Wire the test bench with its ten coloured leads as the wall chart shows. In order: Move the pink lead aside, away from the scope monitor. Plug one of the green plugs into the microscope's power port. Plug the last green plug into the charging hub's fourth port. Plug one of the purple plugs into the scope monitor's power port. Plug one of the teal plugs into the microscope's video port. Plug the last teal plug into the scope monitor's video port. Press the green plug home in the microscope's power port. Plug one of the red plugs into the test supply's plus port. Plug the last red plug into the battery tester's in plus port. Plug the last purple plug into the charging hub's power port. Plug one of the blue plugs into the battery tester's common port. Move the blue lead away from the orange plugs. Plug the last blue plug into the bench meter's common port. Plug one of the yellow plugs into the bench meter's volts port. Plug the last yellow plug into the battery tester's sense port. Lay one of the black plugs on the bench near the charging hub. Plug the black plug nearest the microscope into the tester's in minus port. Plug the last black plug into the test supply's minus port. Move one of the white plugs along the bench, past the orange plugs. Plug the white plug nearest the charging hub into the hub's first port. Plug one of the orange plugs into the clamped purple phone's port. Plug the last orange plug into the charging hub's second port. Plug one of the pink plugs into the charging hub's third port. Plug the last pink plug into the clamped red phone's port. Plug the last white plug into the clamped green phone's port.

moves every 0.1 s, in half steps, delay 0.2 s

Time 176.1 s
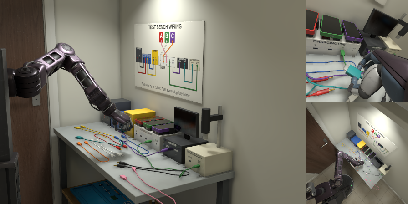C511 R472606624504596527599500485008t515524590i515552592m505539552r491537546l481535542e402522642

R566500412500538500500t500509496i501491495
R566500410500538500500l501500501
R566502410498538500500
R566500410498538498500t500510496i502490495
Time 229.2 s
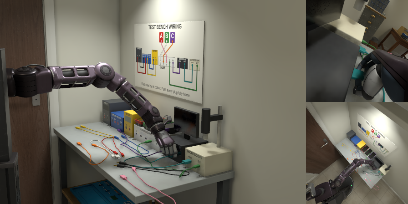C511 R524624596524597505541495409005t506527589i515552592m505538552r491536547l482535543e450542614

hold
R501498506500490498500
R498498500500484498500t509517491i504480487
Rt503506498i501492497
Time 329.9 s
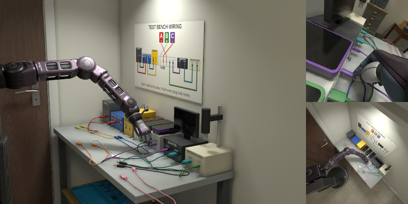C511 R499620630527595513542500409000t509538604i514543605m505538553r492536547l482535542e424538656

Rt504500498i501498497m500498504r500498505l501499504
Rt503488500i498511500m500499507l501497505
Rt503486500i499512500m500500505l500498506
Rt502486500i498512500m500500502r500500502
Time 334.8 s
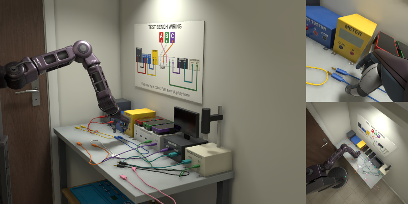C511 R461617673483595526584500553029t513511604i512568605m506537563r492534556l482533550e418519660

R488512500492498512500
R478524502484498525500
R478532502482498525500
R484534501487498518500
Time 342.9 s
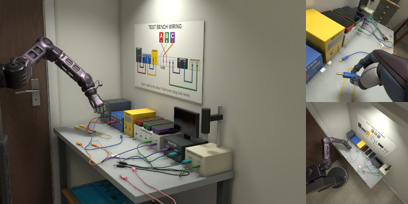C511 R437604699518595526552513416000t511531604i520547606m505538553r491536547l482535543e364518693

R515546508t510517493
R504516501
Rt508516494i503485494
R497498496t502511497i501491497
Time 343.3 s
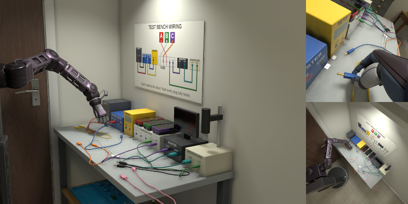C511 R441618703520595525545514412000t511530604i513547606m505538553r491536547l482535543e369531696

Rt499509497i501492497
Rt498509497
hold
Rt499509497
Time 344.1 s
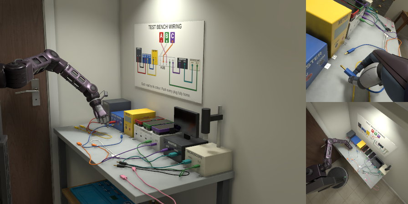C511 R441618703520595525545514412001t515530604i513548606m506538553r491536547l482535543e370531696

R522504509502470498500
R522502509502472498500
R519502507502476500500
R513502504502484500500
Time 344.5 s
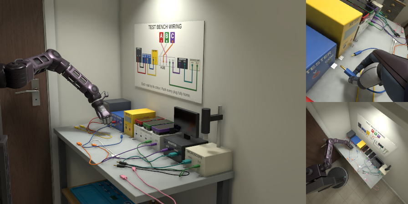C511 R444619705516595528559514420001t515530604i513549606m506538553r491536547l482535543e373531695

R504500501502492500500t499509497i502490497
hold
hold
hold
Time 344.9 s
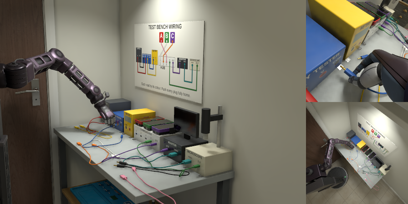C511 R447619706513594531568514428001t515530604i513549606m506538553r491536547l482535543e376530694

hold
hold
R500498498
R499498496
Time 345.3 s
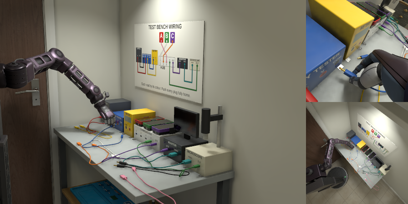C511 R447619706513594531568515428001t513530604i514549606m505538553r491536547l482535543e376530694

hold
hold
hold
R509498503500506498500
R517498507500510498500
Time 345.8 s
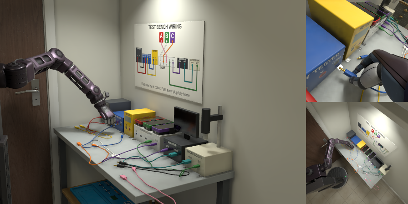C511 R447619706513594531568515428001t513530604i514549606m505538553r491536547l482535543e377530694

R517500507500510498500
R511500504500508498500
R506498501
hold
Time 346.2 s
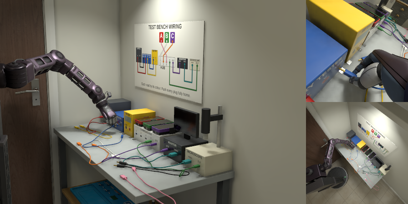C511 R450619707515594530565514425001t513530604i514549606m505538553r491536547l482535543e377533694

R500498500t503510497i501487496
Rt504512496i502486494
Rt505514496i503484494
Rt505516494i503483493
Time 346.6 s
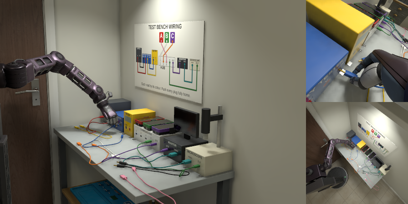C511 R451619707516594530563513424001t512530604i514549606m505538553r491536547l482535543e378534694

R498498498t505518493i503481492
R495498497
R493498493t505516494i503483493
R490498491t503510497i502489496
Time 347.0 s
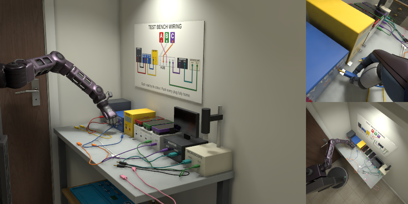C511 R451619708516594530563513424000t512530604i513548606m505538553r491536547l482535543e377534694

R491498493t502508498i502490497
R493498495t500509497
hold
hold
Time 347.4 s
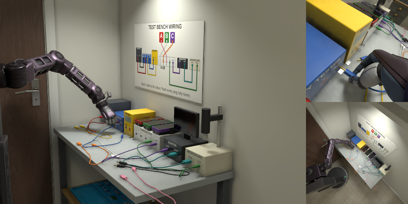C511 R450619706516594530563513424001t514530605i513548606m505538553r491536547l482535543e376533694

hold
R503498504500504502500
R505498507500508502500
R505498507500510502500
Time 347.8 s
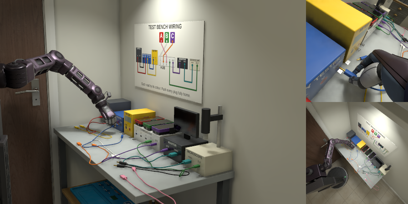C511 R449619706516594530563513424001t514530605i514549606m505538553r491536547l482535543e376533694

R503498506
R502496502500504500500
Rt503510497i502488496
Rt503512496i502486495
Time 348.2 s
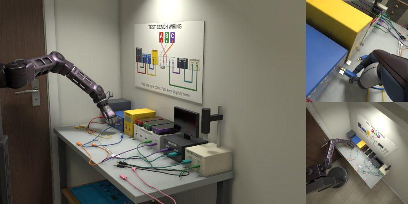C511 R450619708517594529559514420001t513530604i514549606m505538553r491536547l482535543e377534694

R500500502t503514495i502484494
Rt503516494i502482492
R500500502500500500500t504520492i504478490
R501498506500504500500t504521491
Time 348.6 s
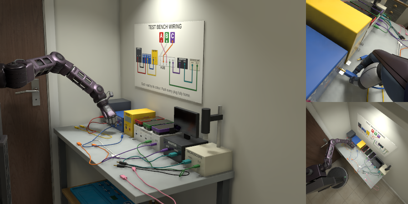C511 R450619708517594528558514420001t513530604i513548606m506538553r491536547l482535543e378535694

R501500506500510500500t505518493i500481491
R499500506500512500500t506512496i500487495
R499500506500508500500t507511497i501489496
Rt508514495i502487495
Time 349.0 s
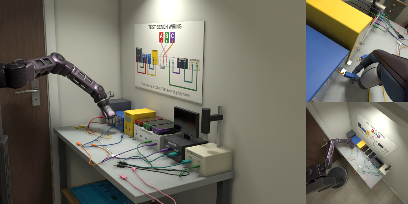C511 R451619709518594528555514418000t510530604i514548606m505538553r491536547l482535543e378536694

Rt509516494i503484494
R502498500t509518493i503482493
Rt509519492i504480491
Rt509520492i502477489
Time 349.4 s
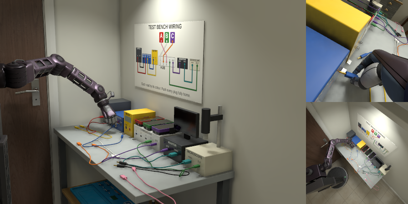C511 R451619709519595527552514416000t510530604i513548606m506538553r491536547l482535543e378537695

hold
R498498498t511520492i503479490
R491498493502492500500i503480491
R484500489500484500500
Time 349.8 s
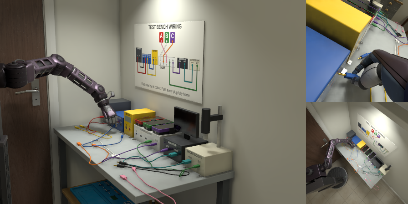C511 R451619710519594527552514416000t510531604i514548606m505538553r491536547l482535543e378537695

R486500490500488500500t510520492i503482492
R493498495
Rt500516494i503485494
Rt495509497i502490496
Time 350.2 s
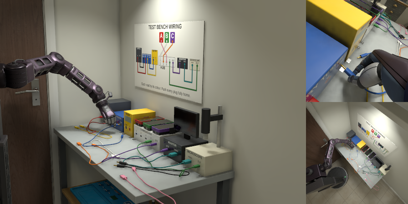C511 R449619708517594528558514420000t517530605i514547606m505538553r491536547l482535543e376535695

Rt493507498i501491497
Ri500489496
hold
Ri502490497
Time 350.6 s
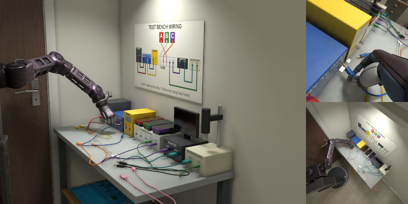C511 R449619708517594529558514420000t517530605i514549606m505538553r491536547l482535543e376534695

hold
hold
R504498497
R510500496
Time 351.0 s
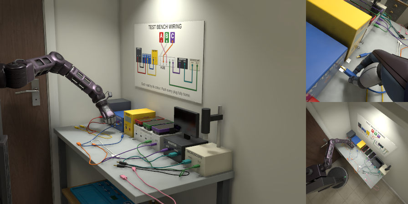C511 R449619708517594529558514420001t514530605i514549606m505538553r491536547l482535543e376534695

R511500494500498498500
R507500495
R504498497
Rt502510497i501488496
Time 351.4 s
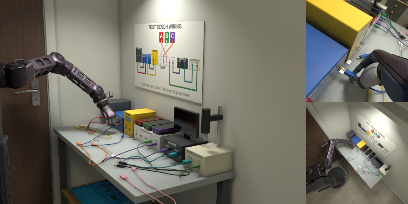C511 R450620708517594528559514420001t513530605i514549606m505538553r491536547l482535543e377535694

Rt503511496i502487495
Rt503513495i502485494
Rt504515494i503483493
Rt504517494i503482493
